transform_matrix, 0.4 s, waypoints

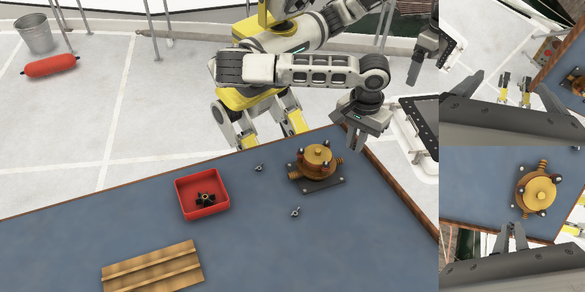R 488 -144 970, 1 0 -100, -98 -19 -1, 13. L 459 131 1041, 0 0 -100, 0 -100 0, 110. Base. Camera 857 -721 1642, -61 34 -72, 55 83 -8
right matrix: 0.187 -0.982 0.009 0.488 -0.982 -0.187 -0.003 -0.144 0.005 -0.008 -1.000 0.970; gripper: 0.013
left matrix: 1.000 0.001 0.000 0.459 0.001 -1.000 0.000 0.131 0.000 0.000 -1.000 1.041; gripper: 0.110
base: 0.000 0.000 0.000

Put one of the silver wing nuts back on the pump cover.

right matrix: 0.181 -0.983 0.002 0.417 -0.983 -0.181 -0.001 -0.159 0.001 -0.002 -1.000 0.962; gripper: 0.000
left matrix: 1.000 0.001 0.000 0.459 0.001 -1.000 0.000 0.132 0.000 0.000 -1.000 1.041
